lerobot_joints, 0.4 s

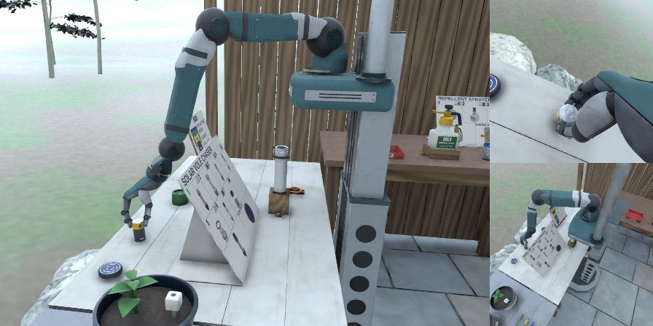R joints -25 80 85 -17 39, 569 279 55, -14 35 -93, 98 -9 -18, 26, tips 15 27 123, 21 68 125, 4 68 125. Torso joints 890. Base. Camera 138 1198 561, 12 -94 -31, -99 -14 1
{"j1.pos": -25.4, "j2.pos": 80.0, "j3.pos": 84.9, "j4.pos": -17.2, "j5.pos": 38.7, "grip.pos": 27, "thumb_x.pos": 15.2, "thumb_y.pos": 26.5, "thumb_z.pos": 123.5, "index_x.pos": 20.7, "index_y.pos": 67.6, "index_z.pos": 124.6, "middle_x.pos": 4.2, "middle_y.pos": 68.3, "middle_z.pos": 124.7, "t1.pos": 890.4, "forward.pos": 0.0, "left.pos": 0.0, "turn_left.pos": 0.0}

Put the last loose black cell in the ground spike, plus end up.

{"j1.pos": -25.4, "j2.pos": 80.2, "j3.pos": 84.7, "j4.pos": -17.2, "j5.pos": 38.7, "grip.pos": 12, "thumb_x.pos": 16.7, "thumb_y.pos": 41.6, "thumb_z.pos": 119.4, "index_x.pos": 20.2, "index_y.pos": 55.9, "index_z.pos": 121.6, "middle_x.pos": 4.4, "middle_y.pos": 61.9, "middle_z.pos": 122.8, "t1.pos": 893.4, "forward.pos": 0.1, "left.pos": 0.0, "turn_left.pos": 0.0}
